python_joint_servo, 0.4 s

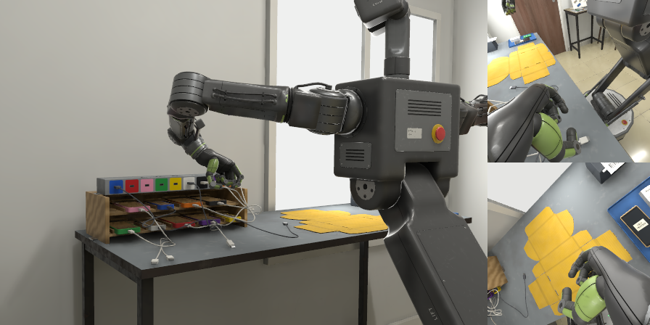R joints 117 79 -115 76 -51 77 -120, 471 -420 266, -3 91 -42, 55 -33 -77, 8, tips 17 30 107, 18 64 108, 6 44 74, -10 40 66, -21 39 59. L joints 107 61 -123 87 -37 86 110, 364 304 160, -46 3 -89, 5 100 1, 15, tips 17 -26 107, 17 -68 108, 6 -43 74, -10 -40 66, -21 -40 59. Torso joints 417. Base. Camera -830 940 303, 86 -50 -5, -50 -87 1
right.servo_j([2.038, 1.373, -1.999, 1.326, -0.898, 1.340, -2.101])
right.gripper.move(0.008)
right.move_thumb(0.017, 0.030, 0.107)
right.move_index(0.018, 0.064, 0.108)
right.move_middle(0.006, 0.044, 0.074)
right.move_ring(-0.010, 0.040, 0.066)
right.move_little(-0.021, 0.039, 0.059)
left.servo_j([1.861, 1.068, -2.143, 1.516, -0.653, 1.502, 1.918])
left.gripper.move(0.015)
left.move_thumb(0.017, -0.026, 0.107)
left.move_index(0.017, -0.068, 0.108)
left.move_middle(0.006, -0.043, 0.074)
left.move_ring(-0.010, -0.040, 0.066)
left.move_little(-0.021, -0.040, 0.059)
torso.move(0.417)
base.move(0.000, 0.000, 0.000)

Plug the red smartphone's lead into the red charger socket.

right.gripper.move(0.009)
right.move_index(0.018, 0.063, 0.108)
right.move_middle(0.006, 0.044, 0.075)
left.servo_j([1.642, 1.016, -2.131, 1.434, -0.685, 1.371, 1.787])
left.move_ring(-0.010, -0.040, 0.065)
